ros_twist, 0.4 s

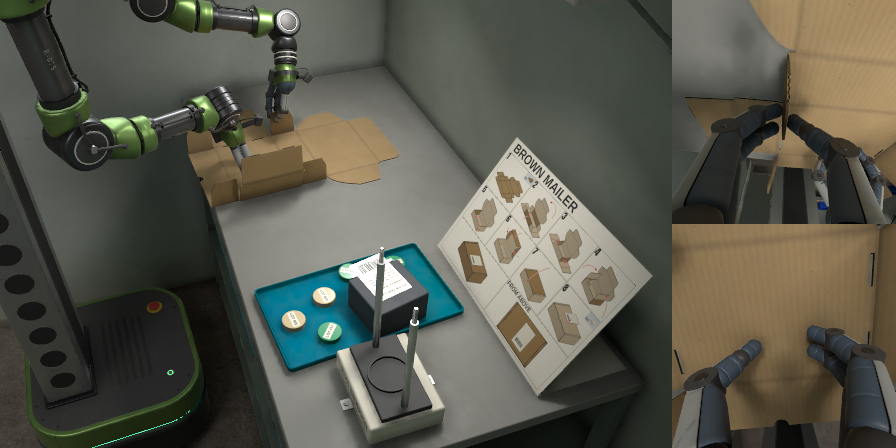R 462 -8 822, 24 -3 -97, 2 -100 4, 50, tips 0 -34 146, 12 33 147, -12 33 147. L 587 128 865, -26 0 -96, 2 -100 -1, 5, tips 0 11 145, 12 -10 147, -12 -12 147. Base. Camera 175 -1364 1814, 28 70 -66, 93 -37 0

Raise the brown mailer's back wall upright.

right_twist: {linear: {x: 0.000, y: 0.000, z: 0.000}, angular: {x: 0.00, y: 0.00, z: 0.00}}
right_gripper: {position: 0.052}
right_thumb: {thumb_x: 0.000, thumb_y: 0.000, thumb_z: 0.000}
right_index: {index_x: 0.000, index_y: 0.000, index_z: 0.000}
right_middle: {middle_x: 0.000, middle_y: 0.000, middle_z: 0.000}
left_twist: {linear: {x: -0.032, y: -0.002, z: 0.000}, angular: {x: 0.02, y: -0.20, z: 0.00}}
left_gripper: {position: 0.000}
left_thumb: {thumb_x: 0.000, thumb_y: 0.005, thumb_z: 0.000}
left_index: {index_x: 0.000, index_y: -0.002, index_z: -0.002}
left_middle: {middle_x: 0.000, middle_y: 0.014, middle_z: 0.000}
cmd_vel: {linear: {x: 0.000, y: 0.000}, angular: {z: 0.000}}
